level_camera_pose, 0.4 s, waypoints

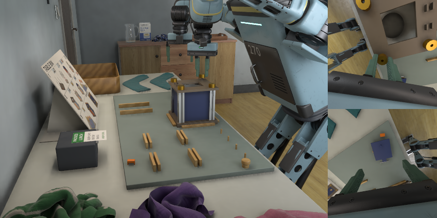R 71 252 1467, -1 100 -1, 99 0 -11, 98. L 147 268 1218, 0 100 -1, -95 1 32, 24. Base. Camera 449, -1 32 95, 100 2 0
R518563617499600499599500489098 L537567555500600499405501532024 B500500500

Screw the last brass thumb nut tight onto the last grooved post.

R518563617499600500599501488098 L537569554500600500405501531016
